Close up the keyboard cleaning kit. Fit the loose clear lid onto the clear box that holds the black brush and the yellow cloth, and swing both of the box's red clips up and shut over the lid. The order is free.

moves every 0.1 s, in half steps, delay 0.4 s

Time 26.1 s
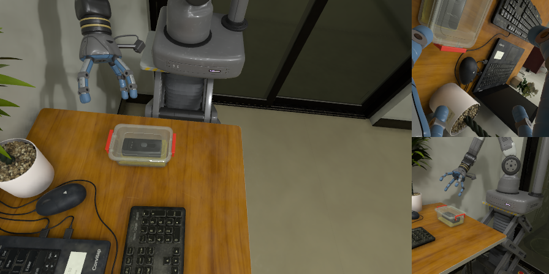C556 R460605341518567428466436432115t500436623i564500623m500564623r436500623e478508400

hold
hold
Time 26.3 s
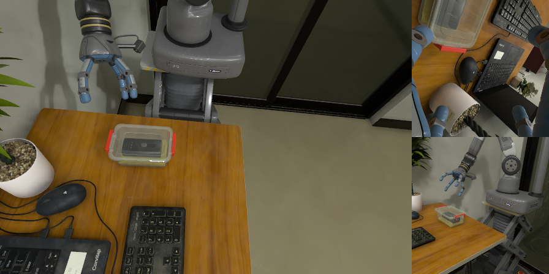C556 R460605341518567428466436432115t500436623i564500623m500564623r436500623e478508400

hold
hold
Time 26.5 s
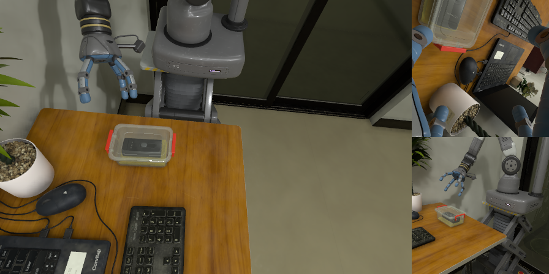C556 R460605341518567428466436432115t500436623i564500623m500564623r436500623e478508400

hold
hold
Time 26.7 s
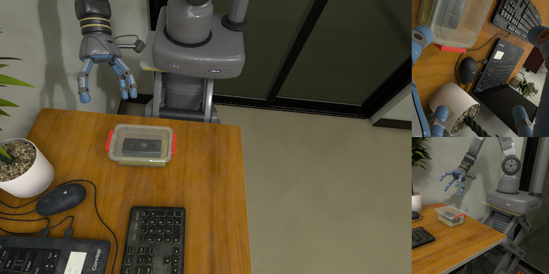C556 R460605341518567428466436432115t500436623i564500623m500564623r436500623e478508400

done
